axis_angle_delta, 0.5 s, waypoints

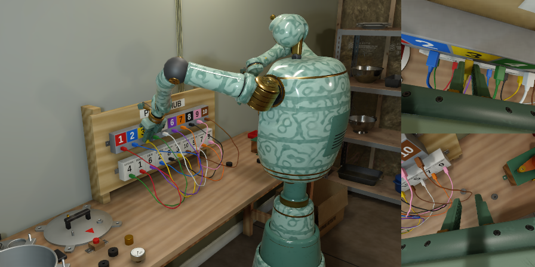R 410 -188 362, 39 -9 -92, -24 -97 -1, 26. L 561 339 273, 52 1 -86, 2 -100 0, 14. Base. Camera -652 1368 818, 62 -72 -32, -76 -65 -2

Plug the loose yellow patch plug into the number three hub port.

right position: 0.4 0.0 -0.1; rotation: -0.01 1.00 0.00 0.2
left position: 1.6 0.1 -0.1; rotation: 0.02 -1.00 0.03 2.6; gripper: 0.0
base: 0.0 0.0 0.0
